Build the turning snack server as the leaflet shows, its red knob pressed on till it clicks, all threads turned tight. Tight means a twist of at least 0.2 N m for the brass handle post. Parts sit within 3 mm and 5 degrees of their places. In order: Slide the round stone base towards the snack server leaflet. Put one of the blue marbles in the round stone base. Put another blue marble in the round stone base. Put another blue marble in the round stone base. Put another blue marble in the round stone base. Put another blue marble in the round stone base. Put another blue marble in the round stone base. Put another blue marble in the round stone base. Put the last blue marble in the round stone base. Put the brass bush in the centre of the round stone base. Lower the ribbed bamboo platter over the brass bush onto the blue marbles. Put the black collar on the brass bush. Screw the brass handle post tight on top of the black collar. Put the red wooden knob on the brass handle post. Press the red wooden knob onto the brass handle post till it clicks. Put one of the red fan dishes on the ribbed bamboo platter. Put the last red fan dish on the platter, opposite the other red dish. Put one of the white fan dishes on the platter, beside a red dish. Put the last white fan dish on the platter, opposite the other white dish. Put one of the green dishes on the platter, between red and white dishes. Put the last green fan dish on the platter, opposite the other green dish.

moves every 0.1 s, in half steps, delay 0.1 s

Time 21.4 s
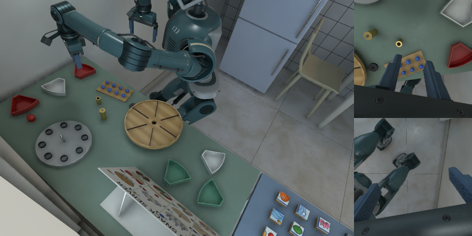C553 R480657489500600499407500536110e475588563 L418659419500600500441500581035e484606383

L478548374500464500500
L478550374500466500500
L481550374500466500500
L481550374498466501500
L479550375498466501500
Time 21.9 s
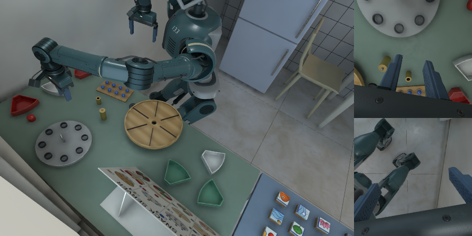C553 R480657489500600499407500536110e475588563 L412672385500600500419500558035e487616374

L480558385500470500500
L484566402500474500500
L489562441498484501500
L493550477498494501500e490520504
L497528497
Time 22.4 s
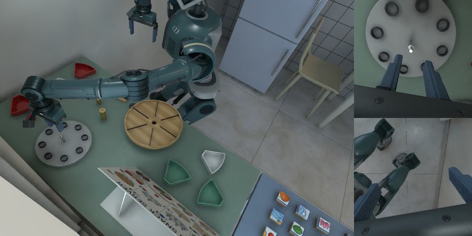C553 R480657489500600499407500536110e475587563 L409687364500600501409500542035e483626374

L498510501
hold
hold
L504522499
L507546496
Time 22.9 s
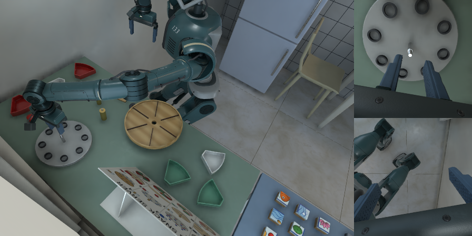C553 R480657489500600499407500536110e475587563 L410692364500600500409500542035e483626373

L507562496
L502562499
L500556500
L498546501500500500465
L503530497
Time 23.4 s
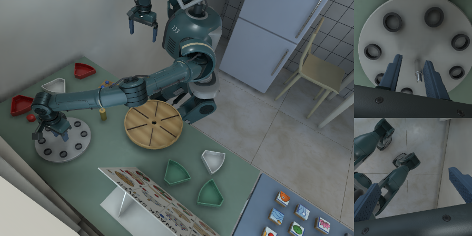C553 R480657489500600499407500536110e475587563 L410705364499600500409499542033e483633373

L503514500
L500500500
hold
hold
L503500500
